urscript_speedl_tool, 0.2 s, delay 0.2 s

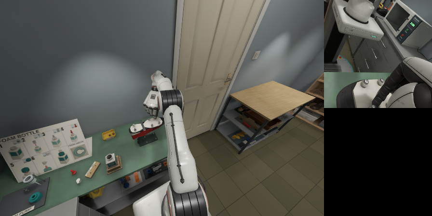R -49 623 636, 0 100 -7, -29 -7 -95, 1, tips 22 50 176, 23 81 178, 9 64 89, -14 60 80, -31 59 73. Base. Camera 835, 0 65 76, 100 0 0

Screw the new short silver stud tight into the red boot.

speedl(in_tool([-0.001, 0.000, -0.011, 0.00, 0.00, 0.00]), a=5)
rq_move(252)
set_thumb([-0.004, -0.047, 0.010])
set_index([-0.005, 0.046, 0.011])
set_middle([0.000, 0.000, 0.000])
set_ring([-0.001, -0.009, 0.004])
set_little([0.000, 0.000, 0.000])
set_base([0.000, 0.000, 0.00])
